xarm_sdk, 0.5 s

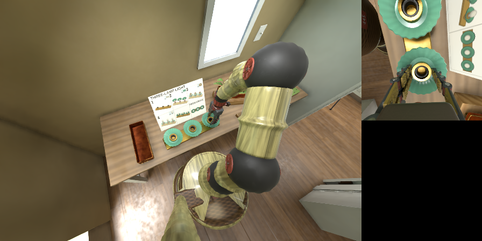R 428 -146 95, 1 0 -100, 99 13 1, 55. Base. Camera 39 176 901, 46 -10 -88, -21 -98 0
arm.set_servo_cartesian([427.9, -146.3, 95.1, 179.4, 0.2, 97.2])
arm.set_gripper_position(352)
base.move(0.0, 0.0, 0.0)

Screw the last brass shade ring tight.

arm.set_servo_cartesian([427.9, -146.2, 94.6, 179.4, 0.0, 63.8])
arm.set_gripper_position(303)
